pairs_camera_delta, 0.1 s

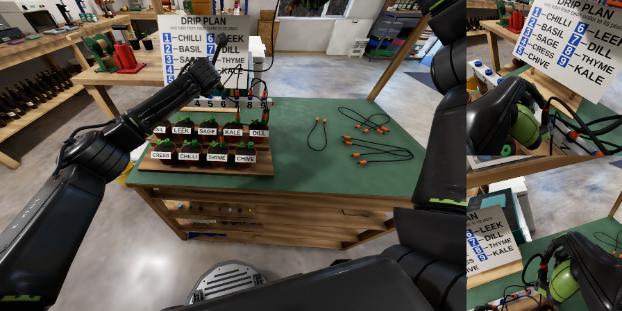R 153 -393 415, -57 30 77, 60 -48 64, 2, tips 19 33 107, 20 56 108, 6 45 63, -10 43 56, -22 42 51. L -51 -253 595, 48 3 88, 76 48 -43, 2, tips 18 -34 107, 19 -57 109, 7 -45 63, -10 -43 56, -22 -42 51. Base. Camera 492, 0 -67 -74

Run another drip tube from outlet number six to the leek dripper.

R: position x=+1 y=+0 z=+1 grip=-2 thumb thumb_x=+1 thumb_y=+6 thumb_z=-2 index index_x=+0 index_y=-9 index_z=-6 middle middle_x=+0 middle_y=-1 middle_z=+0 ring ring_x=+0 ring_y=-1 ring_z=+0 little little_x=+0 little_y=+0 little_z=+1 | L: position x=+11 y=-1 z=+22 rotation rx=-2.1 ry=-1.2 rz=+1.0 grip=-2 thumb thumb_x=+1 thumb_y=-9 thumb_z=-4 index index_x=+1 index_y=+9 index_z=-5 middle middle_x=+0 middle_y=+0 middle_z=+0 ring ring_x=+0 ring_y=+0 ring_z=+0 little little_x=+0 little_y=+0 little_z=-1 | base forward=+0 left=+0 turn_left=+0.0
